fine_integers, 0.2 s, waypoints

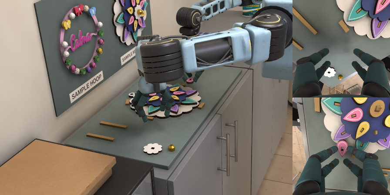R 418 -111 75, -1 0 -100, 99 15 -1, 20, tips 18 -15 131, 19 21 131, -19 13 130, -19 -13 130. L 425 193 78, 2 -1 -100, -66 -75 -1, 57, tips 18 37 131, 19 -37 131, -19 -36 131, -19 36 131. Base. Camera -179 1299 747, 44 -78 -44, -89 -45 -9
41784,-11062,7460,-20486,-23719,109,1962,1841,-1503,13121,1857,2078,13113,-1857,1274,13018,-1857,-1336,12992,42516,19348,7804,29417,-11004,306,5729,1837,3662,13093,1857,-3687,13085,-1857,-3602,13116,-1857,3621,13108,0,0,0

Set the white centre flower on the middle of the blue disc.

46573,-8547,7465,-18940,-25085,-12,518,1838,-1266,13050,1857,1570,12978,-1857,1240,13006,-1857,-1304,12980,38915,24922,7600,31412,-1243,-2,5734,1836,3686,13176,1857,-3699,13076,-1857,-3600,13111,-1857,3613,13128,-2,-7,-1
